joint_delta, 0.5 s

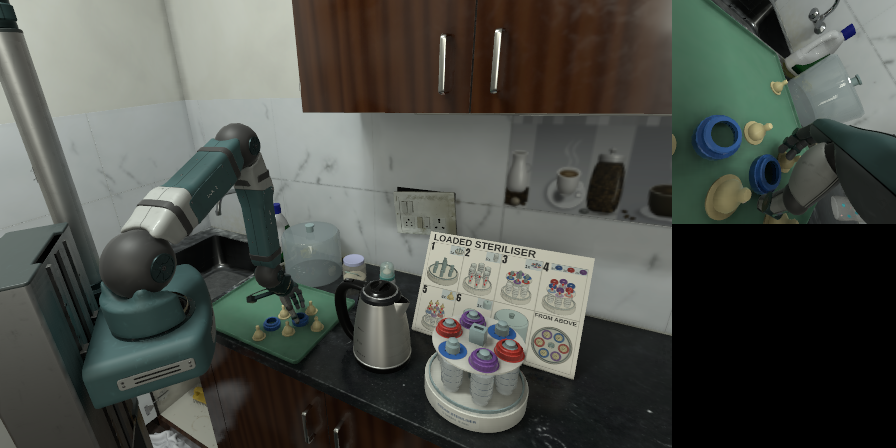R joints -45 61 118 -38 -25, 399 339 44, 25 -12 -96, 42 91 -1, 61, tips 15 9 125, 24 85 126, 6 85 125. Torso joints 805. Base. Camera 164 -662 752, 33 86 -38, 92 -38 -7

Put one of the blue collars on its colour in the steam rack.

R499541475483501474t500507500i500490500m500489501 B500500500
